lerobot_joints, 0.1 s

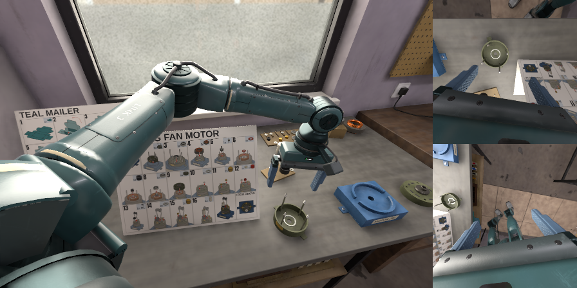R joints 109 65 -84 122 -71 105 -98, 351 -261 335, 1 0 -100, -37 -93 0, 110. L joints 96 17 -105 78 101 -82 89, 505 69 169, -7 3 -100, -51 86 6, 110. Torso joints 483. Base. Camera 101 48 574, 66 44 -61, 55 -83 0
{"right_j1.pos": 109.2, "right_j2.pos": 65.0, "right_j3.pos": -84.2, "right_j4.pos": 122.1, "right_j5.pos": -70.5, "right_j6.pos": 104.9, "right_j7.pos": -97.9, "right_grip.pos": 100, "left_j1.pos": 95.7, "left_j2.pos": 17.5, "left_j3.pos": -104.6, "left_j4.pos": 77.8, "left_j5.pos": 100.9, "left_j6.pos": -82.5, "left_j7.pos": 88.9, "left_grip.pos": 100, "t1.pos": 482.7, "forward.pos": 0.0, "left.pos": 0.0, "turn_left.pos": 0.0}

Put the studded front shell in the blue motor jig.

{"right_j1.pos": 109.2, "right_j2.pos": 65.0, "right_j3.pos": -84.2, "right_j4.pos": 122.1, "right_j5.pos": -70.5, "right_j6.pos": 104.8, "right_j7.pos": -97.9, "right_grip.pos": 100, "left_j1.pos": 92.6, "left_j2.pos": 15.3, "left_j3.pos": -105.1, "left_j4.pos": 77.6, "left_j5.pos": 96.3, "left_j6.pos": -77.7, "left_j7.pos": 83.4, "left_grip.pos": 100, "t1.pos": 482.7, "forward.pos": 0.0, "left.pos": 0.1, "turn_left.pos": 0.0}
